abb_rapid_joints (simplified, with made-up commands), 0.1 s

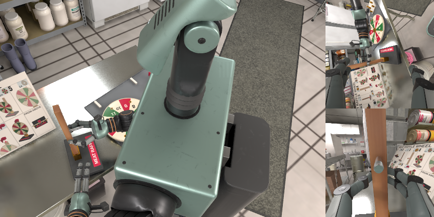R joints -21 3 88 122 -43 -36, 449 -116 192, 80 60 2, 60 -80 0, 25, tips 0 -22 144, 12 21 146, -12 21 146. L joints -34 1 132 53 -78 -72, 296 59 248, 28 -77 -57, -19 54 -82, 126, tips 0 75 145, 12 -74 147, -12 -74 147. Torso joints 931. Base. Camera 40 304 1127, 8 -58 -81, -97 -25 8
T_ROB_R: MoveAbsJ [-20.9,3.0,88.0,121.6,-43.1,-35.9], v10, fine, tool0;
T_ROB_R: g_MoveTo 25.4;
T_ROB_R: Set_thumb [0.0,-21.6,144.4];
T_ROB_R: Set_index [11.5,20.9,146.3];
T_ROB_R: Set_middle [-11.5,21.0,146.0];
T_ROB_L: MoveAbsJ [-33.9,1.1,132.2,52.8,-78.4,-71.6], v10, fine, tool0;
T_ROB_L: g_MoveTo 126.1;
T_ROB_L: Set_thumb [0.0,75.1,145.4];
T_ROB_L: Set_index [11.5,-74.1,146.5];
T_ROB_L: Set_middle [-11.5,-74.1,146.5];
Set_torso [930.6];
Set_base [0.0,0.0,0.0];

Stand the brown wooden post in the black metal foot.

T_ROB_R: MoveAbsJ [-19.6,2.9,83.5,123.4,-44.4,-39.0], v200, fine, tool0;
T_ROB_R: g_MoveTo 10.6;
T_ROB_R: Set_thumb [0.0,7.5,129.8];
T_ROB_R: Set_index [11.5,-3.4,136.1];
T_ROB_R: Set_middle [-11.5,-2.9,136.2];
T_ROB_L: MoveAbsJ [-33.8,1.0,132.2,52.8,-78.5,-71.5], v10, fine, tool0;
